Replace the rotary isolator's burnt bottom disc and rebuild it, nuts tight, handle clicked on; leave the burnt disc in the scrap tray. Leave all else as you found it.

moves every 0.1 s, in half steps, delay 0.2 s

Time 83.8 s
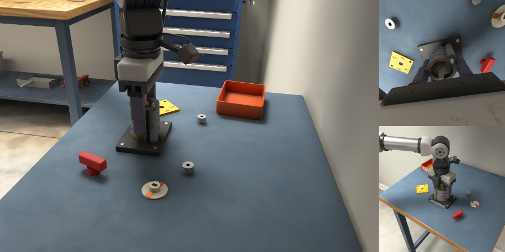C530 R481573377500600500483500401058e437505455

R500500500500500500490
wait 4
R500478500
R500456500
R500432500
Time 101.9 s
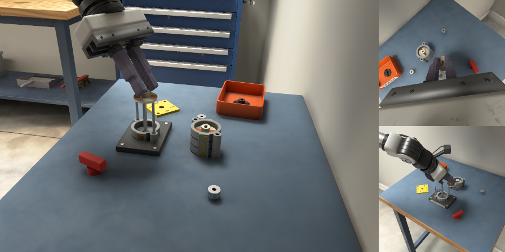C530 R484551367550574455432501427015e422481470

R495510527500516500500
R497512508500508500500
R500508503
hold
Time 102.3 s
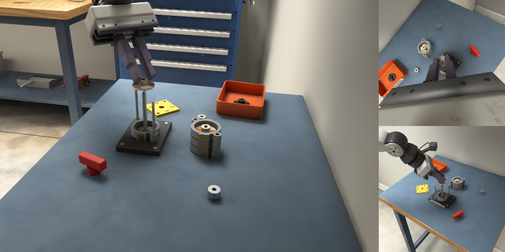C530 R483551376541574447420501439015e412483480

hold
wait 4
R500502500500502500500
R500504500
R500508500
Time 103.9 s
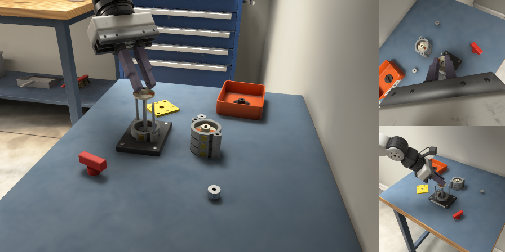C530 R483555376540574446420500441015e413486481

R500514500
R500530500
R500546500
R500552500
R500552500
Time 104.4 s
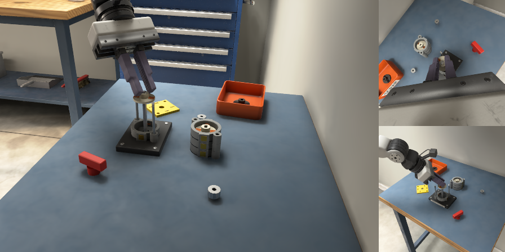C530 R483558376540574446420500441015e414488481

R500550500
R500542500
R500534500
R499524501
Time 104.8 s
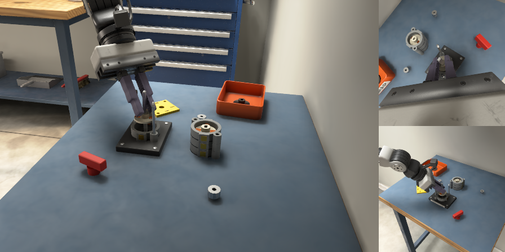C530 R483568375540574446420500441015e416495481

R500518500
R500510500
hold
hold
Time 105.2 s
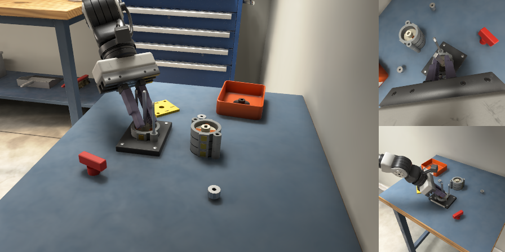C530 R483574376540574446420500441015e417500481

R500502500501500499510
R500502500501500499504
hold
hold
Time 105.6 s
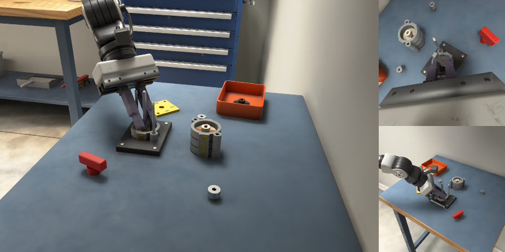C530 R483574375541574446420501441016e417500481

hold
hold
hold
R500480500e497474500
R500458500
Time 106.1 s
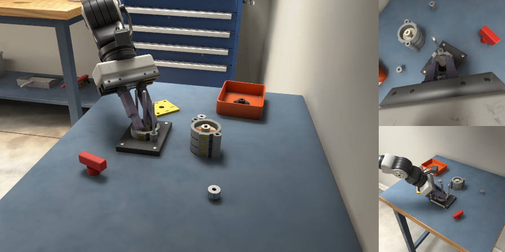C530 R483574375541574446420501441019e417500481

R500430500
R500418500
R501410501504496504500
R503416500507490507540
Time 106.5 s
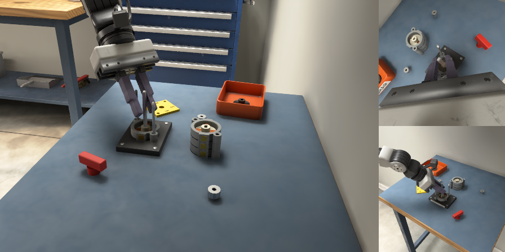C530 R483562376541574446420501441019e415490481

R514434497513484510540e508450473
R528460495518476516540e532480461
R552492491525464526540e565506435
R568520487530450537540e587506400
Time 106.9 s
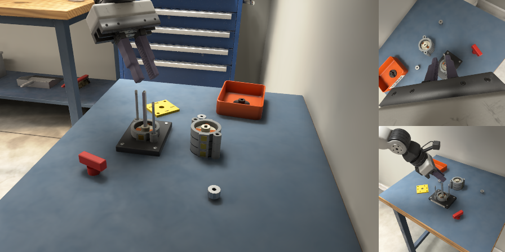C530 R484549376541579454425501434026e414481478

R577542484533440546527e597504367
R575552483532438550500
R567554483526442550500
R558554483518450544500
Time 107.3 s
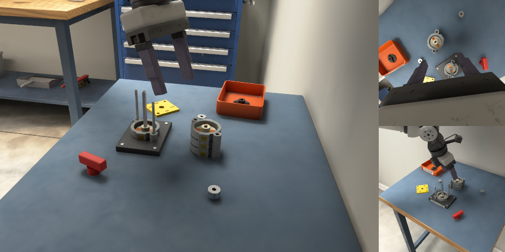C530 R499555373523597488456499410074e434483452

R544542485511466528500
R530530491505482517500
R516514496503492506500
hold
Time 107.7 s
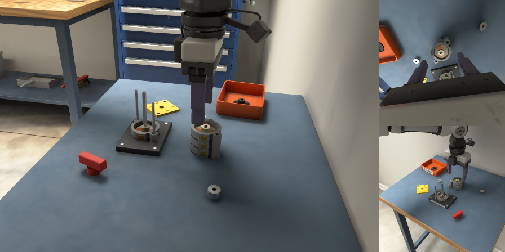C530 R508564370501600499481500402074e443492432

R503502500
hold
hold
hold
hold
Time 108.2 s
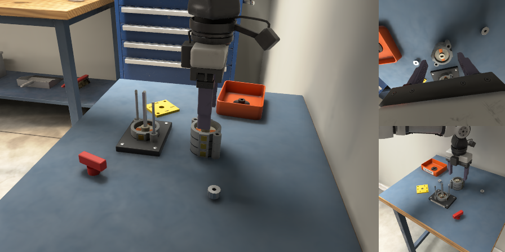C530 R509565370500600500482500402074e444493431

R500518500500498500500
R500540500
R500560500
R501564501
R501556501
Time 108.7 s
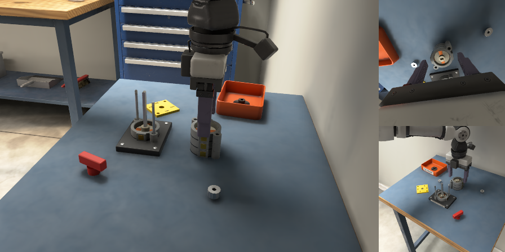C530 R509570370500600500483500401074e444494431

R500540500
R500520500
hold
hold
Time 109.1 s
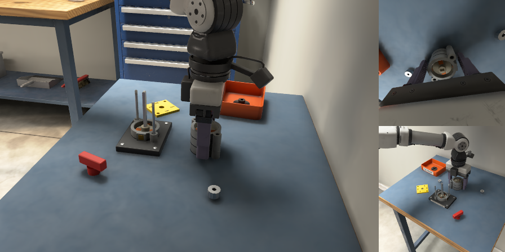C530 R509580370500600500483500401074e445500430

R500500500500498500460
R500500500500498500460
R500500500500500500460
hold
R500500500500500500460
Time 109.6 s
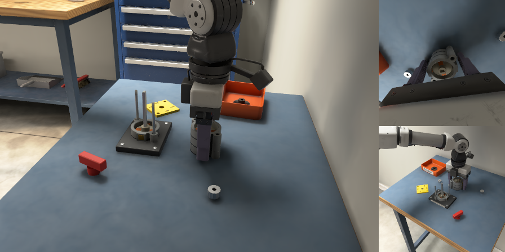C530 R509581370500600500484500401074e445500430

R500500500500500500460
R500500500500500500490
R500500500500500500490
R500500500500500500490
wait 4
R500480500
R500458500
R496426501
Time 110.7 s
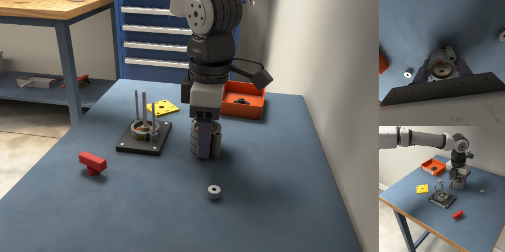C530 R509581370500600500483500401058e445500430

R487408504
R469400508
R450408512
R427426520
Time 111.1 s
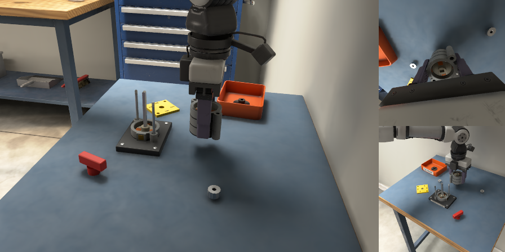C530 R508566370501600500483500401058e443491434

R410450525500498503500
R406476527
R415496524e472496563
R437510516e484516549
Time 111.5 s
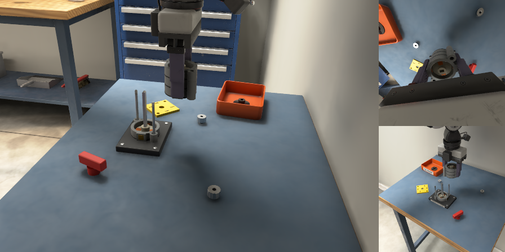C530 R495553374501600500484500401058e438482443

R462516509500500500500
R483510503
hold
R500500500
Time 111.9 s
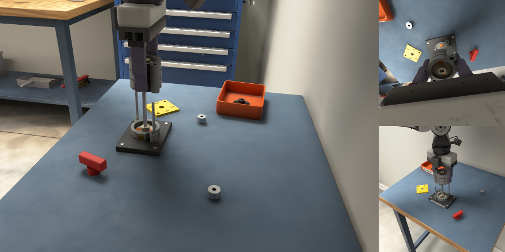C530 R482553377500600499484500401058e434482452

hold
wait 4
R501502501
R501504501
R500508500
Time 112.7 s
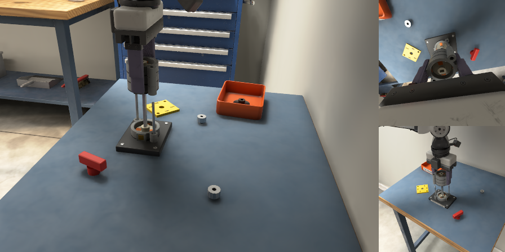C530 R481554377500600500484500401058e434482453

R500510500
R500512500
R500512500
R500512500
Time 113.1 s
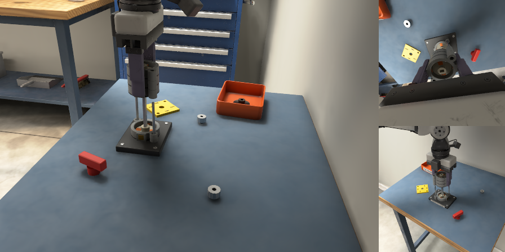C530 R482556377500600500484500401058e434482453

R500510500
R500510500
R500510500
R500512500
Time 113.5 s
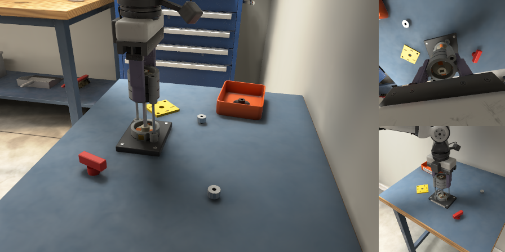C530 R482558377500600500484500401058e434484453

R500510500
R500510500
R500510500
R500512500
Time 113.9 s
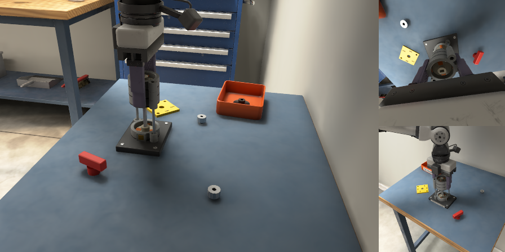C530 R482561377500600500484500401058e435485453

R500512500
R500510500
R500510500
R500510500
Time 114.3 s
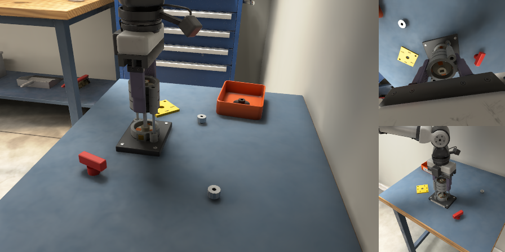C530 R482563377500600500484500401058e435486452

R499512501
R499510501
R500510500
R500510500
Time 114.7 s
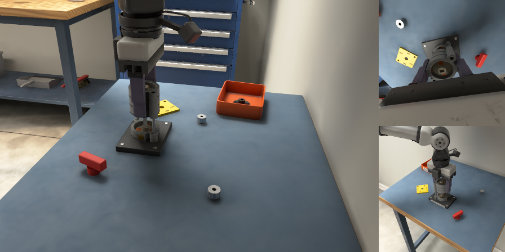C530 R482566377500600500484500401058e435487453

R500512500
R500512500
R500510500
R500510500
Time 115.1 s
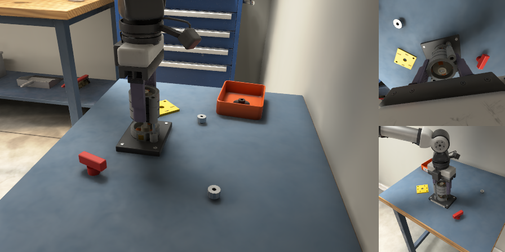C530 R482568377500600500484500401058e436488452

R500510500
R500512500
R500512500
R500510500
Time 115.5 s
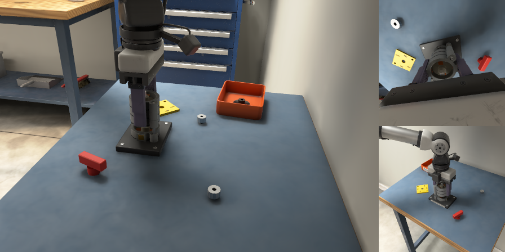C530 R482570377500600500484500401058e436490452

R500510500
R500510500
R500508500
R500504500
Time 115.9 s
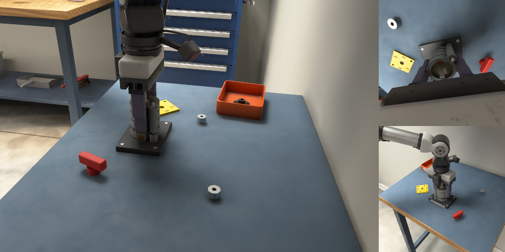C530 R482573377500600500484500401058e437491452

hold
hold
R500500500
hold
hold
hold
R500500500500500500515
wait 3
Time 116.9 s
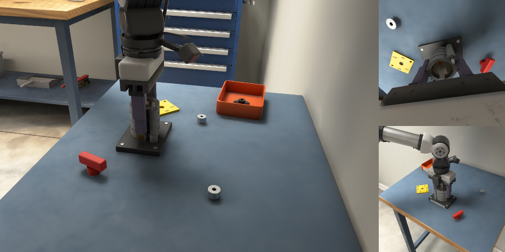C530 R482573377500600500484500401058e437491452

hold
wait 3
R500484500
R500462500
R500436500500498500500
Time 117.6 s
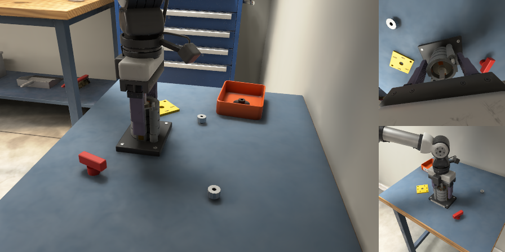C530 R482573377500600500484500401073e437491452

R499424501500494500500
R503422511500486500500
R504434527500478500500
R509456552500470500500
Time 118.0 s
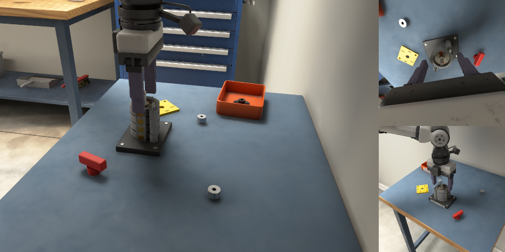C530 R482560377501600500487500401073e435485453

R511480575499462501500
R517508592499454501500
R517532598500448500500
R515556591501446501500
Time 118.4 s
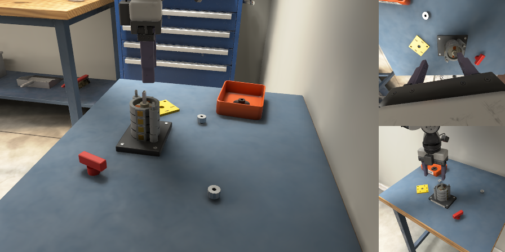C530 R483552389501600499509499400073e429480458

R513572577500448500500
R509580552500456500500
R505576531500466500500
R504560513500478500500
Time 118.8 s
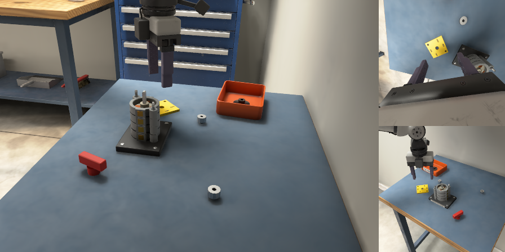C530 R486564406500600499544499410073e424482467

R501542504501488499500
R500522500501494499500
R499506499500498500500
hold
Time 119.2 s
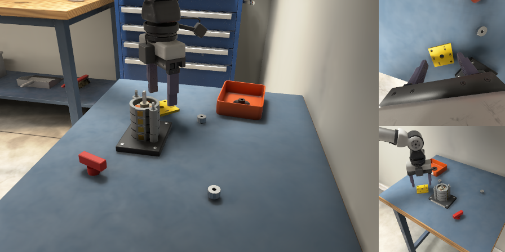C530 R487575409500600500557500418073e425488469

hold
R500500500
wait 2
R500514500
R499526499
R497530500
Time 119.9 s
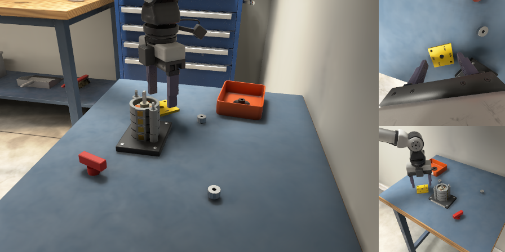C530 R487576409500600499557499418073e425488469

R500524500
R500514500
R500506500
hold
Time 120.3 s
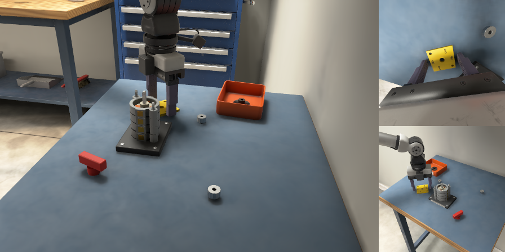C530 R486581408500600499557499418073e426491469

R500500500500498500460
R500500500500498500460
R500500500500500500460
R500500500500502500460
R500500500500500500490
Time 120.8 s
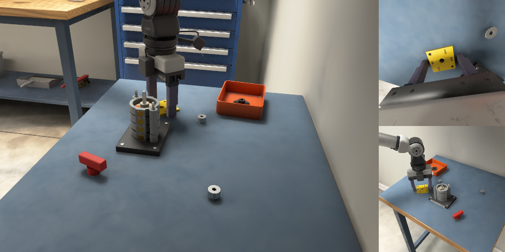C530 R486581408500600499558499418065e426491469

R500500500500500500490
R500500500500500500490
hold
hold
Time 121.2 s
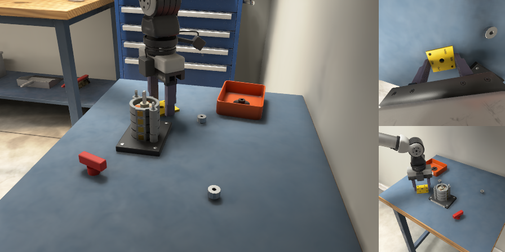C530 R486581409500600499557499418058e426491469

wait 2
R500480500500496500500
R499456499500488500500
R499424493500474500500
R497406483500460500500
R495400463500448500500e496458484
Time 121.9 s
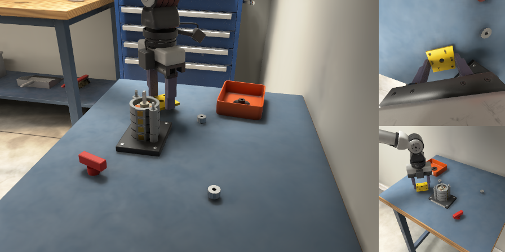C530 R486576408500600499562499421058e425489469

R490410440500442500500e507480479
R486432416500440500500e525504468
R485454401500440500500e535502453
R483480399499448501500
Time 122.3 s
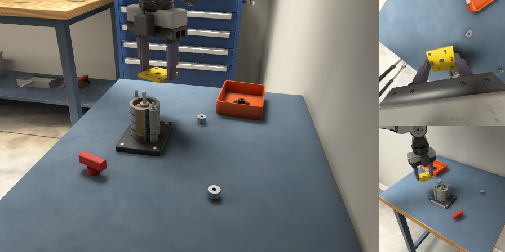C530 R485557400501600500586499448058e424481466

R485496409499458501500
R488510433500472500500
R494516459500484500500
R497512483
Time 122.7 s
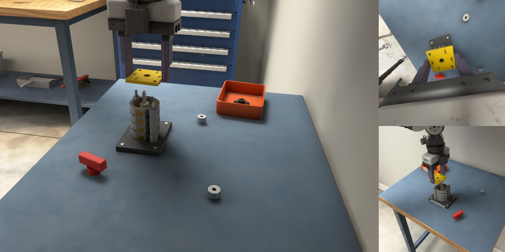C530 R482553379500600500598500481058e432480454

hold
R500500500
hold
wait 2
R500500500500498500500
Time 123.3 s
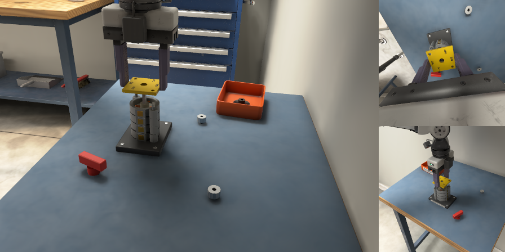C530 R481555377500600500599500484058e433481452

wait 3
R500502500
R500504500
R500508500
R500510500
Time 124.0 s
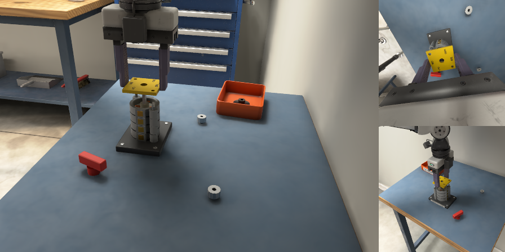C530 R481555377500600500599500485058e433481452

R500512500
R500512500
R499512501
R499510501
